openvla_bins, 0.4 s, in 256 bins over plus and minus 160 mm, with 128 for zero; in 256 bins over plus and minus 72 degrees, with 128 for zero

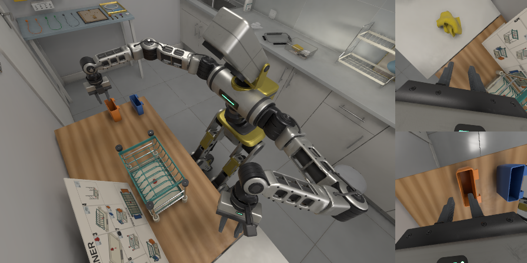R -502 -170 982, -7 61 79, 81 -43 40, 33. L 93 292 541, -19 86 48, -95 -29 14, 36. Base. Camera 852, 7 -60 -79

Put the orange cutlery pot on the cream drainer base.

126 139 144 129 128 128 46 128 128 128 128 128 128 82 128 128 128
